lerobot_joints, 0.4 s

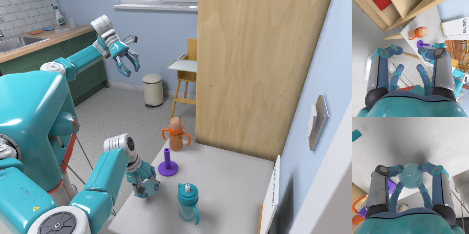R joints 72 66 -72 130 -112 78 117, 416 -217 28, 31 5 -95, -78 58 -22, 44, tips 0 -27 123, 29 0 123, 0 30 123, -28 0 123. L joints 75 69 -24 127 -83 88 54, 402 179 299, 46 -44 -77, 76 -25 60, 46, tips 0 29 123, 30 0 123, 0 -30 123, -29 0 123. Torso joints 398. Base. Camera 440 -735 657, 12 82 -56, 98 -17 -3
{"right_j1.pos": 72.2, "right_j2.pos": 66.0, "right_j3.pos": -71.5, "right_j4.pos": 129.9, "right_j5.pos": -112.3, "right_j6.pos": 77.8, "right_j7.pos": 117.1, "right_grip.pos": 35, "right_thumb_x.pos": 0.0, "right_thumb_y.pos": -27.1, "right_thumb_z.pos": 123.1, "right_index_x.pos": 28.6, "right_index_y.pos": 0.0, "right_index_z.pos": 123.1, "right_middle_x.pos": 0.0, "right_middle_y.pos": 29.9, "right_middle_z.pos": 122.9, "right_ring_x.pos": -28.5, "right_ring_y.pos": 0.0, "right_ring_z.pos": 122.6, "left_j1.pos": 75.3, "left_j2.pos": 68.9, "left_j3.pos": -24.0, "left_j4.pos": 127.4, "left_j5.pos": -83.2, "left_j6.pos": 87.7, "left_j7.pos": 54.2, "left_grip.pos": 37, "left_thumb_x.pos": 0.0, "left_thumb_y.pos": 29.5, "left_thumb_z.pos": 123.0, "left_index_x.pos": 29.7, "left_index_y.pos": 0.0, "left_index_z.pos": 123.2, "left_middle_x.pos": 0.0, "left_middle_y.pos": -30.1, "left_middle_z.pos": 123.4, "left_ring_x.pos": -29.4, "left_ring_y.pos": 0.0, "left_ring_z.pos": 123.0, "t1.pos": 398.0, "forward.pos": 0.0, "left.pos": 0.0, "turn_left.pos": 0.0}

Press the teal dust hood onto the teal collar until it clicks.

{"right_j1.pos": 79.9, "right_j2.pos": 70.0, "right_j3.pos": -67.3, "right_j4.pos": 128.0, "right_j5.pos": -99.8, "right_j6.pos": 81.3, "right_j7.pos": 113.8, "right_grip.pos": 23, "right_thumb_x.pos": 0.0, "right_thumb_y.pos": -9.2, "right_thumb_z.pos": 115.6, "right_index_x.pos": 3.6, "right_index_y.pos": 0.0, "right_index_z.pos": 111.7, "right_middle_x.pos": 0.0, "right_middle_y.pos": 4.9, "right_middle_z.pos": 111.6, "right_ring_x.pos": -4.6, "right_ring_y.pos": 0.0, "right_ring_z.pos": 112.1, "left_j1.pos": 75.7, "left_j2.pos": 68.9, "left_j3.pos": -24.0, "left_j4.pos": 127.1, "left_j5.pos": -83.1, "left_j6.pos": 87.8, "left_j7.pos": 54.2, "left_grip.pos": 36, "left_thumb_x.pos": 0.0, "left_thumb_y.pos": 28.7, "left_thumb_z.pos": 123.3, "left_index_x.pos": 29.8, "left_index_y.pos": 0.0, "left_index_z.pos": 123.2, "left_middle_x.pos": 0.0, "left_middle_y.pos": -30.0, "left_middle_z.pos": 123.4, "left_ring_x.pos": -30.2, "left_ring_y.pos": 0.0, "left_ring_z.pos": 123.5, "t1.pos": 396.2, "forward.pos": 0.2, "left.pos": 0.0, "turn_left.pos": 0.0}
